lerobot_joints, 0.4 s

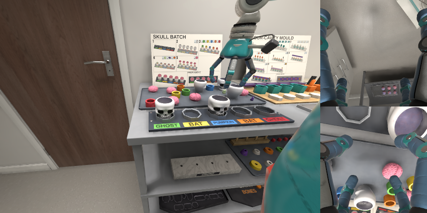R joints 61 119 -76 131 101 -66 6, 268 -483 113, 0 0 -100, 95 33 0, 74, tips 0 -44 123, 44 0 123, 0 44 123, -44 0 124. L joints 91 88 -69 110 -69 99 -46, 396 371 265, 0 0 -100, 0 -100 0, 126, tips 0 73 123, 73 0 123, 0 -73 123, -73 0 123. Torso joints 473. Base. Head -41 29. Camera 144 -60 214, 66 -58 -48, -66 -75 0
{"right_j1.pos": 61.3, "right_j2.pos": 119.2, "right_j3.pos": -76.3, "right_j4.pos": 130.6, "right_j5.pos": 100.5, "right_j6.pos": -66.5, "right_j7.pos": 5.9, "right_grip.pos": 58, "right_thumb_x.pos": 0.0, "right_thumb_y.pos": -43.5, "right_thumb_z.pos": 123.3, "right_index_x.pos": 43.5, "right_index_y.pos": 0.0, "right_index_z.pos": 123.3, "right_middle_x.pos": 0.0, "right_middle_y.pos": 43.6, "right_middle_z.pos": 123.0, "right_ring_x.pos": -43.5, "right_ring_y.pos": 0.0, "right_ring_z.pos": 123.5, "left_j1.pos": 91.3, "left_j2.pos": 88.3, "left_j3.pos": -68.9, "left_j4.pos": 109.8, "left_j5.pos": -69.0, "left_j6.pos": 98.6, "left_j7.pos": -46.3, "left_grip.pos": 100, "left_thumb_x.pos": 0.0, "left_thumb_y.pos": 72.7, "left_thumb_z.pos": 123.1, "left_index_x.pos": 72.8, "left_index_y.pos": 0.0, "left_index_z.pos": 123.1, "left_middle_x.pos": 0.0, "left_middle_y.pos": -72.8, "left_middle_z.pos": 123.1, "left_ring_x.pos": -72.8, "left_ring_y.pos": 0.0, "left_ring_z.pos": 123.1, "t1.pos": 473.4, "forward.pos": 0.0, "left.pos": 0.0, "turn_left.pos": 0.0, "pan.pos": -41.4, "tilt.pos": 28.5}

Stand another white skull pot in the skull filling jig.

{"right_j1.pos": 57.9, "right_j2.pos": 116.7, "right_j3.pos": -79.1, "right_j4.pos": 103.9, "right_j5.pos": 108.7, "right_j6.pos": -67.1, "right_j7.pos": -12.8, "right_grip.pos": 58, "right_thumb_x.pos": 0.0, "right_thumb_y.pos": -43.5, "right_thumb_z.pos": 123.4, "right_index_x.pos": 43.8, "right_index_y.pos": 0.0, "right_index_z.pos": 123.5, "right_middle_x.pos": 0.0, "right_middle_y.pos": 43.8, "right_middle_z.pos": 123.7, "right_ring_x.pos": -43.9, "right_ring_y.pos": 0.0, "right_ring_z.pos": 123.7, "left_j1.pos": 91.3, "left_j2.pos": 88.3, "left_j3.pos": -68.9, "left_j4.pos": 109.8, "left_j5.pos": -69.0, "left_j6.pos": 98.6, "left_j7.pos": -46.3, "left_grip.pos": 100, "left_thumb_x.pos": 0.0, "left_thumb_y.pos": 72.7, "left_thumb_z.pos": 123.1, "left_index_x.pos": 72.8, "left_index_y.pos": 0.0, "left_index_z.pos": 123.1, "left_middle_x.pos": 0.0, "left_middle_y.pos": -72.8, "left_middle_z.pos": 123.1, "left_ring_x.pos": -72.8, "left_ring_y.pos": 0.0, "left_ring_z.pos": 123.1, "t1.pos": 473.4, "forward.pos": 0.1, "left.pos": 0.0, "turn_left.pos": 0.0, "pan.pos": -41.4, "tilt.pos": 28.5}
